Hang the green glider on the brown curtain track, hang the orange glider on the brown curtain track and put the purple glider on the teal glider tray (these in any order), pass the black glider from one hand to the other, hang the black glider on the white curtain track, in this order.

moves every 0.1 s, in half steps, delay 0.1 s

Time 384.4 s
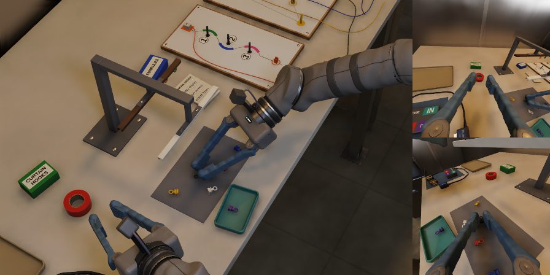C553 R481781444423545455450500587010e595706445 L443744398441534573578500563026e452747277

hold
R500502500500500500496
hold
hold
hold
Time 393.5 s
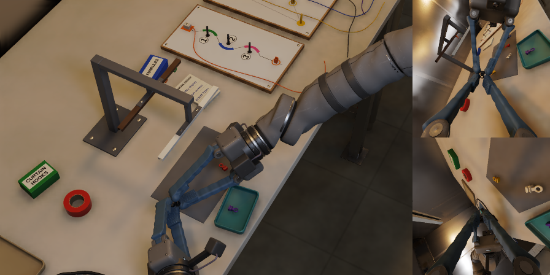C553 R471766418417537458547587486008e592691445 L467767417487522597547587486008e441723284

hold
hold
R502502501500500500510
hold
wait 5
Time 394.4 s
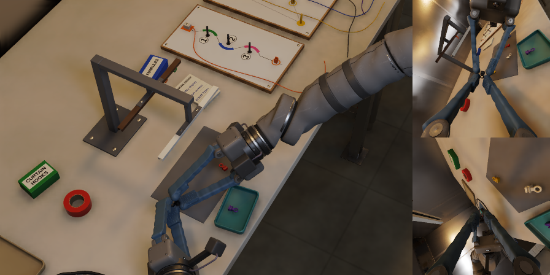C553 R471766418417538458547587486018e592691445 L467767417486522597547587487008e441723284

hold
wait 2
R513494504
R527488513500500500503 L501500498
R549482531e552488507 L496500488
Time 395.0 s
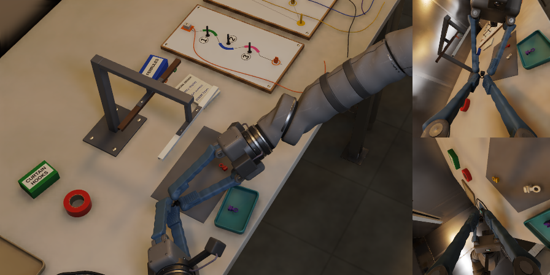C553 R474765419417537458547587486019e594690446 L467767417487522597547587486008e441723284

R561476550500500500508e569490508 L491498478501496496500
R573470573e584490507 L491494478506486487500
R581464593500500500514e590492503 L494488485513476479500
R587460605e593496500 L496484494517470474500
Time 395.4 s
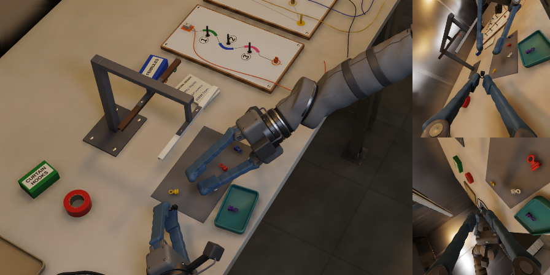C553 R484761429417537459546587486032e606689447 L466766414482521596552585492008e442726281

R589460610501500498505e590504496 L497482501520466471500
R588460608e582510494 L497480503520464471500
R585464605e570512492 L499482504520464471500
R570470587 L499482504520464471500
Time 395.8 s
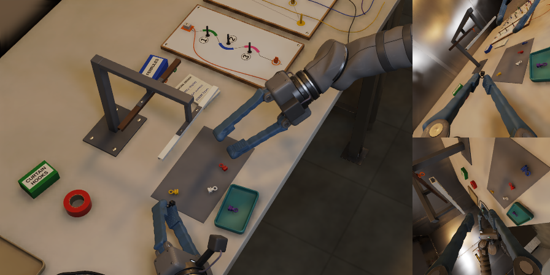C553 R498754447417538459547587486037e621690446 L466763414467515593565575511008e447736282

R552478564 L499482504521464469500
R530486537 L499482504521464469500
R513492517500498500503 L497482501521462469500
L499484502518462470500
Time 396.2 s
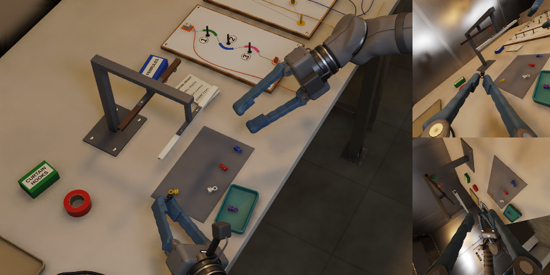C553 R505751455417538459547587486037e625690445 L466760415451512587573560533008e455747287

R500500500 L499484502518462470500
L499484502518464470500e568554542
L499484502520464471500e569550544
L499484502520464471500
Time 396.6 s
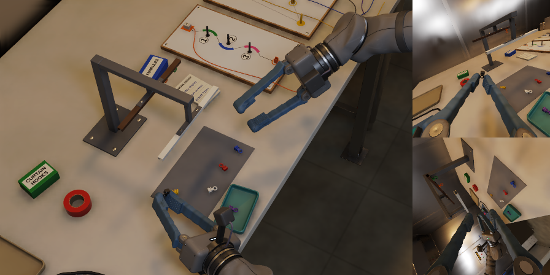C553 R505751455418538458547587486040e625690445 L465758415437513576573542553008e466757293

L499484502521464469500
L500484500521464469500
L502484501521464469500
L502484501518462470500
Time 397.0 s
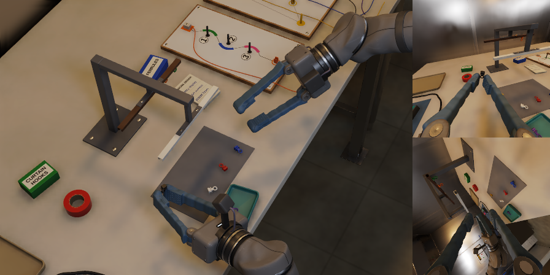C553 R505751455418538458547587486040e624690445 L465755416424518563565520573008e479764301

L499484504518464470500
L488488517515468475500
L477490532513476481500
L476494545508484488500
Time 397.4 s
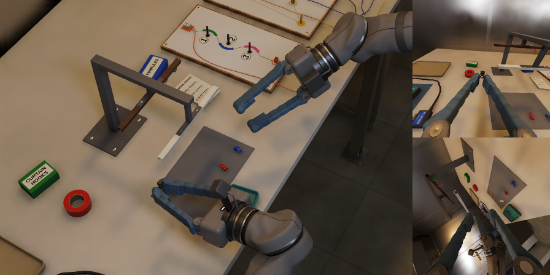C553 R505751455418538458547587486040e624690445 L464753418418524552554507584008e491766310

L486496548
L500498544
L511500537
L511500525
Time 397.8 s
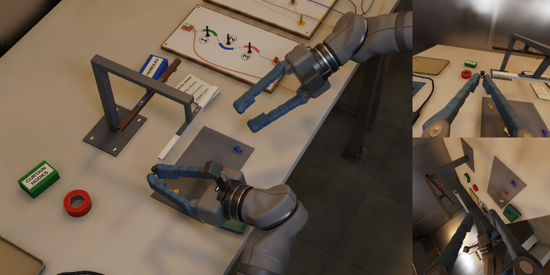C553 R505751455418538458547587486040e625690445 L463752425416525549551503586008e494762317

hold
hold
hold
hold
L503500503497500501500
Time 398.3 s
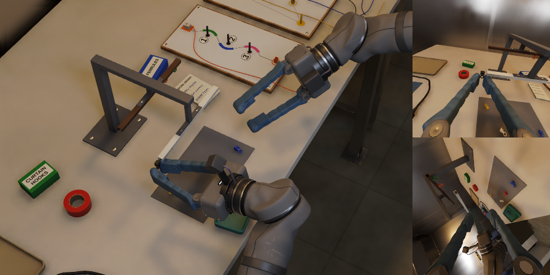C553 R505751455418538458547587486040e624690445 L464752427417525549551503586008e495762319

L506500506497500503500
L508498509497500503500
L506500508
L504500506
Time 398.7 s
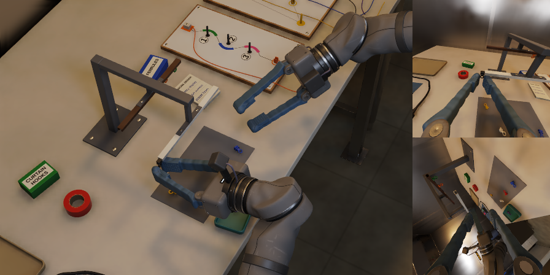C553 R505751455418538458547587486040e624690445 L464752428416525549551505586008e495761320

hold
hold
L502498501
L500500500
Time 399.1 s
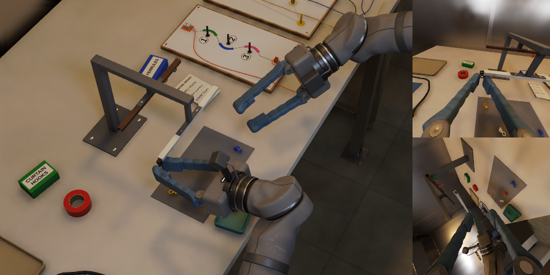C553 R505751455418538458547587486040e624690445 L464753428416525549551505586008e496761320

hold
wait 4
L499500497497500503500
L497500495492500504500
L496500492487500508500
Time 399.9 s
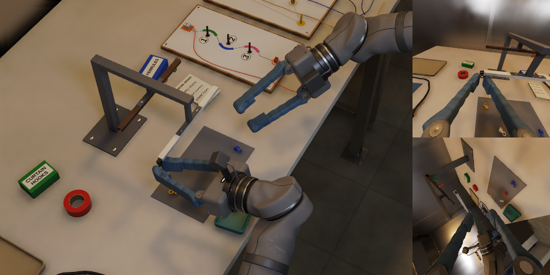C553 R505751455418538458547587486040e625690445 L464753428416525548551507586008e495761320

L496500494484500509500
L495500496487500508500
hold
hold
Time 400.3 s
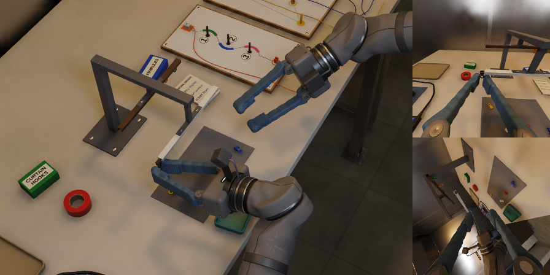C553 R505751455418538458547587486040e624690445 L464753427415524547551516585008e495760320

hold
L502498501
L503498503
hold
L503500505
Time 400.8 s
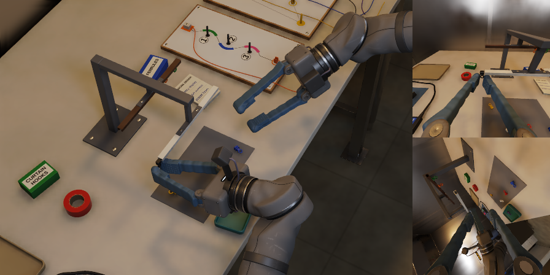C553 R505751455418538458547587486040e624690445 L464752427415524547551516585008e495760321

hold
hold
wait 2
L501500503
hold
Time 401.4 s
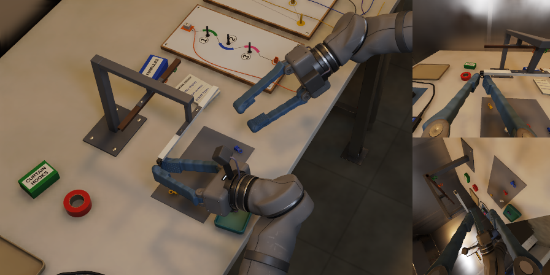C553 R505751455418538458547587486040e624690445 L464753428415524546551516585008e495760321

hold
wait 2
L504500506
L508500513
L514500522
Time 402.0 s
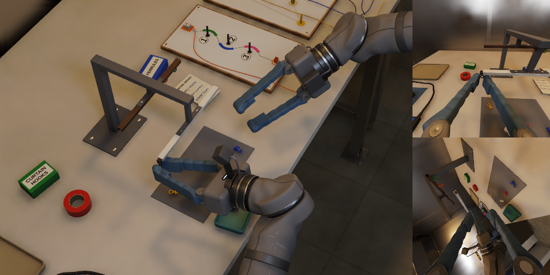C553 R505751455418538458547587486040e625690445 L465753429415524547551516585008e496760322

L518500527
L520500530
L516500527
L511500518
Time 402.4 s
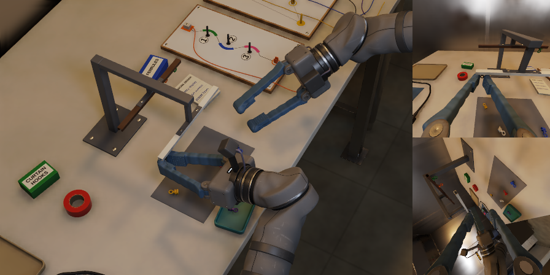C553 R505751455418538458547587486040e624690445 L467753433415524546551516585008e499757326

hold
L503498503
hold
hold
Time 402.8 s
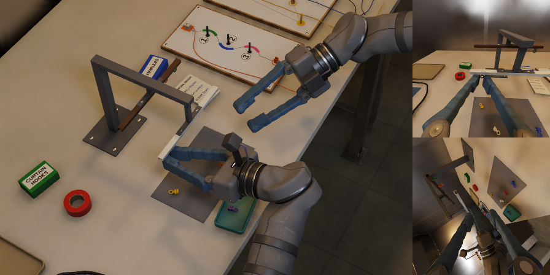C553 R505751455418538458547587486040e624690445 L468753434415524546551516585008e499757327

hold
L500500500500500500509
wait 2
L500500500
L500500500
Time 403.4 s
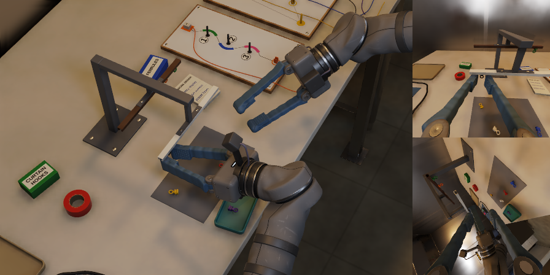C553 R505751455418538458547587486040e625690445 L468753434415524546551516585017e499757327

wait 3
L510500495508500494500
L523496487514500490506
L536488474520500486500
L543474460522500486522
L544456443516500489500
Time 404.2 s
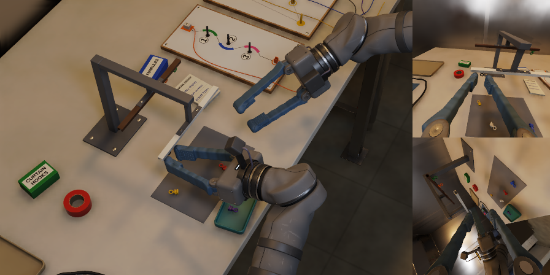C553 R505751455418538458547587486040e624690445 L472751432416526549552507585017e502760324

L542442432510500495528e517530470
L532444437
L523456451
L511476472
